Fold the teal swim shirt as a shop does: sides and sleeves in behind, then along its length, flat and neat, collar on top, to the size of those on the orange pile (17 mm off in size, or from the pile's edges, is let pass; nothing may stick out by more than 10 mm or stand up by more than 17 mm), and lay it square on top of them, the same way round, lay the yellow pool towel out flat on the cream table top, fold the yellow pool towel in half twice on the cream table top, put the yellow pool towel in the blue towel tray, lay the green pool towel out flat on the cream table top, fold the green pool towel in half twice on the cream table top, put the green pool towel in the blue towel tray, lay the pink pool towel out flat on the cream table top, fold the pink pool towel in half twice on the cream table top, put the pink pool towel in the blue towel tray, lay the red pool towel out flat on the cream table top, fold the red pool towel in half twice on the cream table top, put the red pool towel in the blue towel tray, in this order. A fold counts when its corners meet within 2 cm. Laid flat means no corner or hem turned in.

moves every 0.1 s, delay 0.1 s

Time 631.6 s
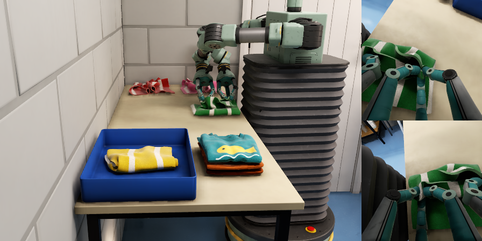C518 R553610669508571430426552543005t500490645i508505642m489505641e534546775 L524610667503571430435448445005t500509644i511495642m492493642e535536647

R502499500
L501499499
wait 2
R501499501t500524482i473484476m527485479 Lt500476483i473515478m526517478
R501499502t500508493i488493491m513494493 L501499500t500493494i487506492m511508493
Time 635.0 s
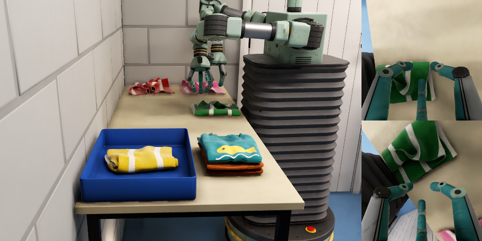C518 R541597696503597476455523586043t500471646i525514647m474515647e535510772 L520596654501592462408486462043t500529647i525485647m475485646e531524610

R487495520511522497500 L517499481508520493500
R487496519510522498500 L518500481507520493500
R488496518509522498500 L519500482507520494500
R489497517507522499500 L519501484506520494500
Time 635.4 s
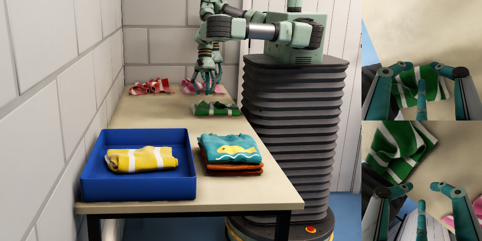C518 R537596703502599487478513597043t500471646i525514647m474515647e536507773 L525596648501595469402496482043t500529647i525485647m475485646e533524599

R491498516506522499500 L519501485506519494500
R493499515505521499500 L519501486505519495500
R494499514504520499500e504497506 L518501488505518495500
R494498513503519500500e504498505 L518502489504518496500
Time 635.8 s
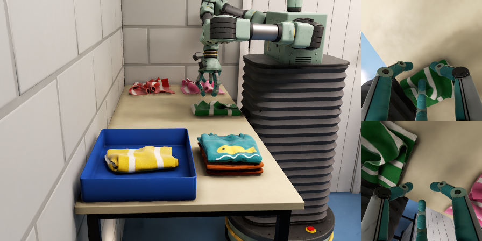C518 R533596708501600493502507600043t500471646i525514647m474515647e538506775 L530597643501597475400502504043t500529647i525485647m475485646e535524591

R495498511503519500500 L518504491504517496500
R496498510503518500500 L518505491503516496500
R497499509503516500500 L517506493503515497500
R498499508503515500500 L517507493503514497500
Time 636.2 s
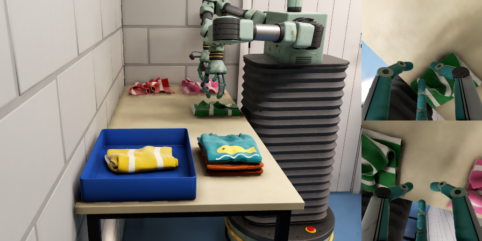C518 R532595712500600496522504597043t500471646i525514647m474515647e539505777 L536598641501598479403506523043t500529647i525485647m475485646e537525585

R498499507503514500500 L516507495503513498500
R499499506503513500500 L515506495503511498500
R499499504502511500500 L513505496502510498500
R500499503502509500500 L511504497502508498500
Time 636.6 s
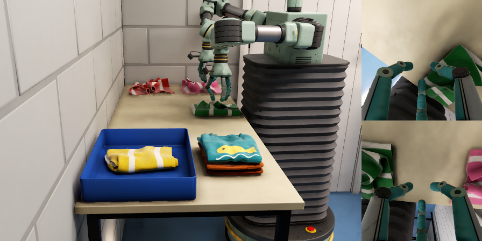C518 R531596714500600499537501593043t500471646i525514647m474515647e539506777 L540601639501598482407507536043t500529647i525485647m475485646e539527582

R500499502501506500500 L508502498
hold
hold
hold
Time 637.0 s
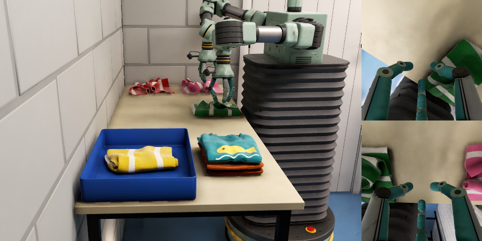C518 R530596715500600500543500590043t500471646i525514647m474515647e540506778 L542602639501599483409508541043t500529647i525485647m475485646e539527580

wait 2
L501499499
R501498499
L501500498
hold
R502499499 L501499499
hold
R502499499
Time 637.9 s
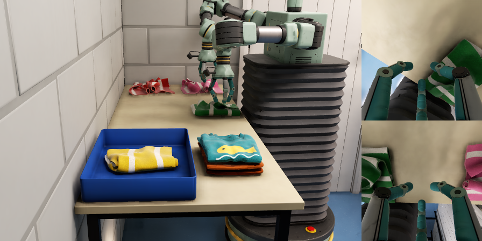C518 R530596715500600500543500590043t500471646i525514647m474515647e539506778 L542602638501599483409508541043t500529647i525485647m475485646e540528580

L501499500
Lt500504500i504498500m497498501
R500499500500503500500 Lt500512500i511494500m489494501
R499499500500506500500 L501500500t500520500i518490500m482490500
R498499501500509500500 L501501500t500525500i523487500m478487500
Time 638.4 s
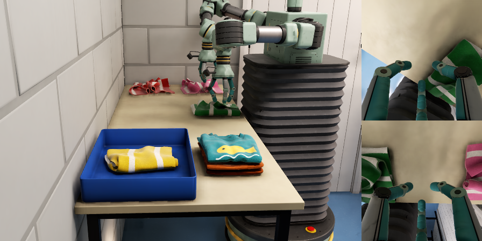C518 R530596715500600500544500590043t500471646i525514647m474515647e539506777 L542602638501599483409508541056t500537647i531482647m469482647e539528580

R498499501500512500500 L501502500t500526500i524487500m476486500
R498500502500514500500 L501502500m483490499
R498500502500516500500 L501502500
R497500502500517501500 L500502500
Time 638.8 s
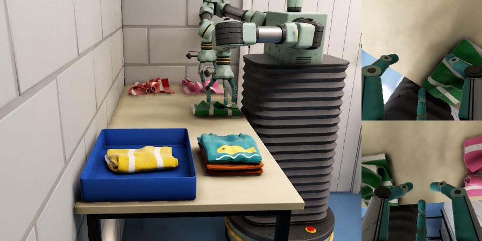C518 R529596716501600500555500583043t500471646i525514647m474515647e540507778 L542603638501599483409508541112t500564647i555468647m445468647e539528580

R496500502500519501500 L500503500m499499500
R496500503500520500500 L500503500
R496500503500522500500 L501503500
R495500503500522500500e500503501 L501503500
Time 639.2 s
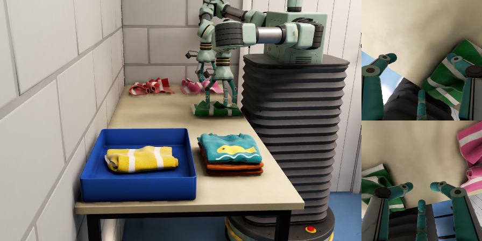C518 R528596716500600500571500570043t500471646i525514647m474515647e540509779 L542604638501599483409508541116t500566647i557467647m443467647e539529580

R495500503501523500500 L501503500
R495500503501523500500 L501504500
R495500503500524500500 L500504500
R495501503500524501500 L500504500
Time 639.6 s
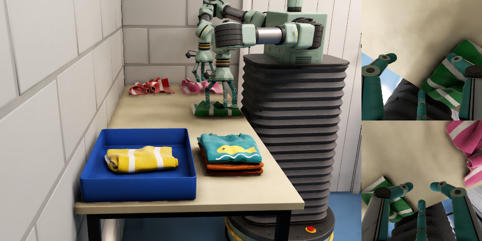C518 R526597718500600500586500550043t500471646i525514647m474515647e540509780 L542605639501599483409508541116t500566647i557467647m443467647e539530581

R495501503500524501500 L500504500
R496501503500523500500 L501504500
R496500503500523500500 L501504499
R496500503500522500500 L501503499500501500500
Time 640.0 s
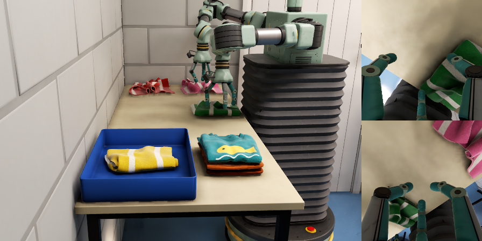C518 R524597719500600500597500526043t500471646i525514647m474515647e541512782 L542607639501599483409508541116t500566647i557467647m443467647e539531581

R496500503500521500500 L501503500
R496500502501519500500 L500503500
R496500502501518500500
R497500502500516500500 L500502500
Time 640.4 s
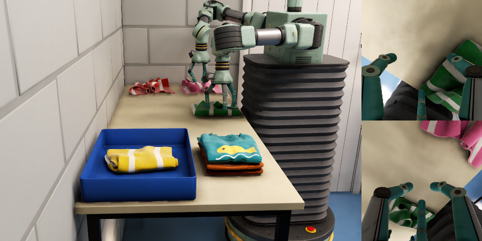C518 R523598720500600500600500503043t500471646i525514647m474515647e541513783 L542608639501599483410509542116t500566647i557467647m443467647e539532581

R497499501500515501500 L501502500
R498499501500513501500
R499499501500511500500 L501501500
R500499501500507500500e499499498
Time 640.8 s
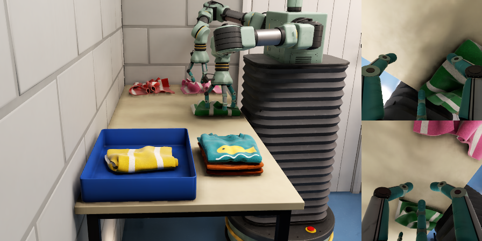C518 R521598720500600500599500487043t500471646i525514647m474515647e541514783 L542609639501599483410509542116t500566647i557467647m443467647e539533581

hold
hold
R501499499
hold
